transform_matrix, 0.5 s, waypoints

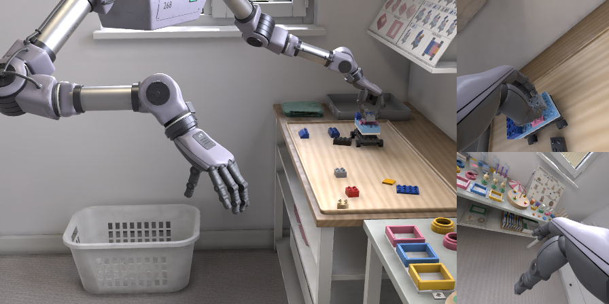R 397 -406 254, 0 0 -100, 100 0 0, 96, tips 15 -12 123, 26 105 124, 5 106 125, -16 106 122, -40 102 103. L 397 719 125, 0 0 -100, -88 -48 0, 25, tips 15 -27 124, 22 -67 125, 5 -67 125, -12 -43 55, -28 -40 51. Base. Camera 921 -1344 732, -44 83 -34, 89 46 -1
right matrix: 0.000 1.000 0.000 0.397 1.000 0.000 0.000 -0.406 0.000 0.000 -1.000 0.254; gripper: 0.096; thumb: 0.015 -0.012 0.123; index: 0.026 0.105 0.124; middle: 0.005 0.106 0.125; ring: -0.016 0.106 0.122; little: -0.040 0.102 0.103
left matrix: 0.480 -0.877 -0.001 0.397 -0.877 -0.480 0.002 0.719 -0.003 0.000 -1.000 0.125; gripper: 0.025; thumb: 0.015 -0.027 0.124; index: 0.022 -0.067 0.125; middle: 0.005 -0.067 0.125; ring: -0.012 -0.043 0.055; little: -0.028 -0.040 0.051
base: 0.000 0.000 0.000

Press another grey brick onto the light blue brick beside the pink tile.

left matrix: 0.460 -0.888 0.029 0.404 -0.888 -0.460 0.017 0.712 -0.002 -0.033 -0.999 0.114; gripper: 0.010; thumb: 0.020 -0.066 0.106; index: 0.020 -0.047 0.118; middle: 0.005 -0.046 0.116
